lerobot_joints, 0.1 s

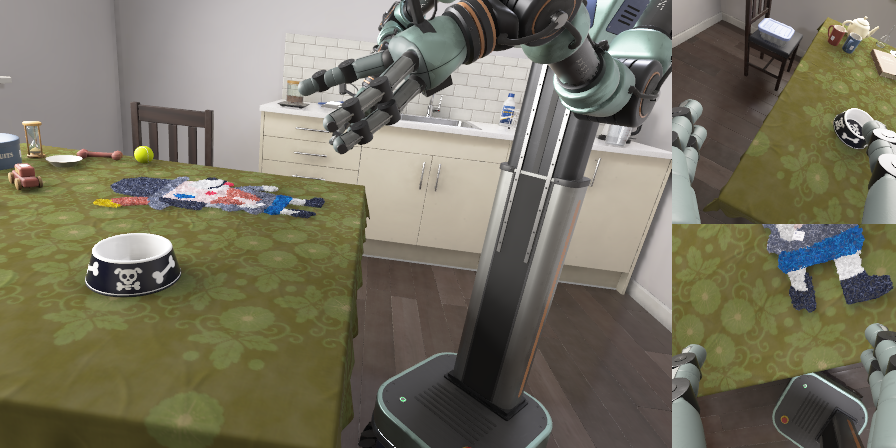R joints -52 61 140 9 -71 -159, 272 -379 233, 34 -24 -91, -83 -53 -17, 126, tips 0 -75 146, 12 74 147, -12 74 147. L joints 34 0 76 31 -59 69, 754 136 379, 73 -43 -52, -39 -90 19, 126, tips 0 75 145, 12 -74 147, -12 -74 147. Torso joints 877. Camera 1040 491 417, -63 -70 -34, -77 64 10
{"right_j1.pos": -51.6, "right_j2.pos": 61.0, "right_j3.pos": 140.3, "right_j4.pos": 8.9, "right_j5.pos": -71.4, "right_j6.pos": -158.7, "right_grip.pos": 100, "right_thumb_x.pos": 0.0, "right_thumb_y.pos": -74.9, "right_thumb_z.pos": 145.6, "right_index_x.pos": 11.5, "right_index_y.pos": 73.6, "right_index_z.pos": 146.7, "right_middle_x.pos": -11.5, "right_middle_y.pos": 73.6, "right_middle_z.pos": 146.7, "left_j1.pos": 33.7, "left_j2.pos": 0.1, "left_j3.pos": 75.7, "left_j4.pos": 30.6, "left_j5.pos": -58.6, "left_j6.pos": 68.7, "left_grip.pos": 100, "left_thumb_x.pos": 0.0, "left_thumb_y.pos": 75.1, "left_thumb_z.pos": 145.5, "left_index_x.pos": 11.5, "left_index_y.pos": -74.1, "left_index_z.pos": 146.5, "left_middle_x.pos": -11.5, "left_middle_y.pos": -74.1, "left_middle_z.pos": 146.5, "t1.pos": 877.1}

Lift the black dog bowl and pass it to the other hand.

{"right_j1.pos": -50.7, "right_j2.pos": 60.2, "right_j3.pos": 139.5, "right_j4.pos": 8.6, "right_j5.pos": -71.2, "right_j6.pos": -156.4, "right_grip.pos": 100, "right_thumb_x.pos": 0.0, "right_thumb_y.pos": -72.9, "right_thumb_z.pos": 145.6, "right_index_x.pos": 11.5, "right_index_y.pos": 72.6, "right_index_z.pos": 146.8, "right_middle_x.pos": -11.5, "right_middle_y.pos": 72.6, "right_middle_z.pos": 146.8, "left_j1.pos": 33.7, "left_j2.pos": 0.0, "left_j3.pos": 75.7, "left_j4.pos": 30.6, "left_j5.pos": -58.6, "left_j6.pos": 68.7, "left_grip.pos": 100, "left_thumb_x.pos": 0.0, "left_thumb_y.pos": 75.2, "left_thumb_z.pos": 145.4, "left_index_x.pos": 11.5, "left_index_y.pos": -74.1, "left_index_z.pos": 146.5, "left_middle_x.pos": -11.5, "left_middle_y.pos": -74.1, "left_middle_z.pos": 146.5, "t1.pos": 877.0}
